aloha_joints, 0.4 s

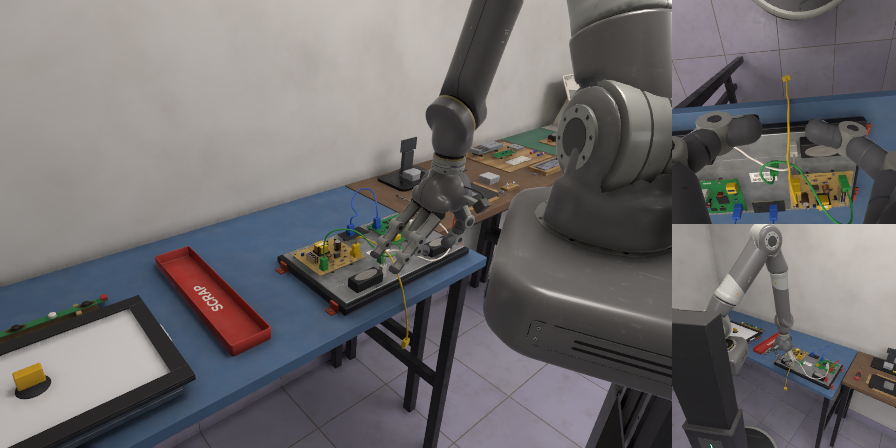R joints 60 31 13 138 -32 15 -81, 293 -256 964, 1 0 -100, 57 82 1, 36, tips 0 -31 158, 30 125 156, 0 29 160, -30 125 156. Torso joints 918. Base. Camera 145 576 1447, 36 -81 -46, -91 -42 3
[1.049, 0.541, 0.220, 2.412, -0.554, 0.258, -1.415, 0.24, 0.000, -0.031, 0.158, 0.030, 0.125, 0.156, 0.000, 0.029, 0.160, -0.030, 0.125, 0.156, 0.918, 0.000, 0.000, 0.000]

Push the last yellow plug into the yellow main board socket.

[0.853, 0.818, -0.080, 2.446, -0.569, -0.311, -1.403, 0.24, 0.000, -0.030, 0.158, 0.030, 0.125, 0.156, 0.000, 0.029, 0.159, -0.030, 0.125, 0.157, 0.918, 0.000, 0.000, 0.000]
